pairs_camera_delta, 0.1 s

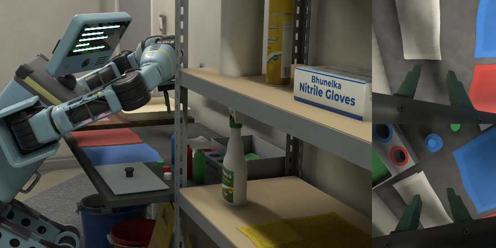R -32 -52 2041, 12 96 23, -99 14 -4, 43. L -44 -93 2229, 13 96 24, -99 14 -4, 43. Base. Camera 576, 1 -98 -22

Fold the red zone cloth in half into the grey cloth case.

R: position x=-1 y=-1 z=+0 rotation rx=-0.1 ry=+0.0 rz=-0.2 | L: position x=-1 y=-1 z=+1 rotation rx=-0.1 ry=+0.0 rz=-0.1 | base forward=-48 left=+16 turn_left=+3.5
